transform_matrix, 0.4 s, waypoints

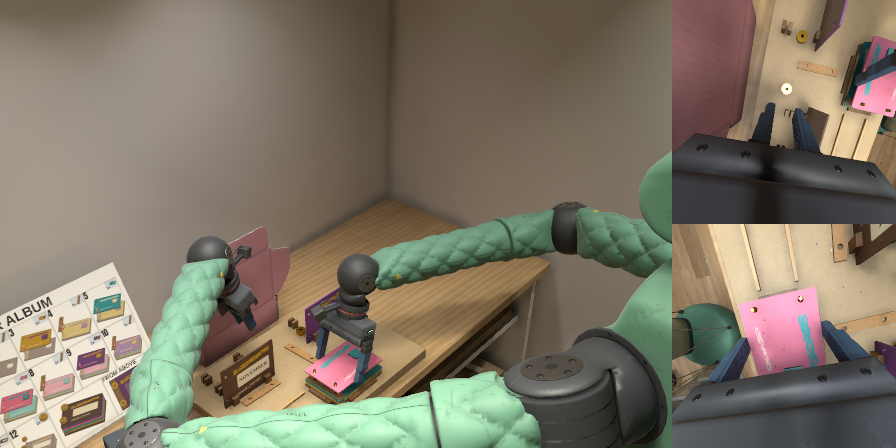R 673 230 897, -7 28 -96, 95 30 1, 99. L 830 372 967, 11 -33 -94, -95 -31 0, 25. Camera -368 818 1942, 75 -42 -51, -50 -87 -2
right matrix: -0.291 0.954 -0.074 0.673 0.912 0.300 0.278 0.230 0.288 0.014 -0.958 0.897; gripper: 0.099
left matrix: 0.286 -0.952 0.108 0.830 -0.894 -0.306 -0.327 0.372 0.344 -0.003 -0.939 0.967; gripper: 0.025

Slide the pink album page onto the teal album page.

right matrix: -0.291 0.954 -0.073 0.672 0.913 0.299 0.278 0.230 0.287 0.014 -0.958 0.892; gripper: 0.089
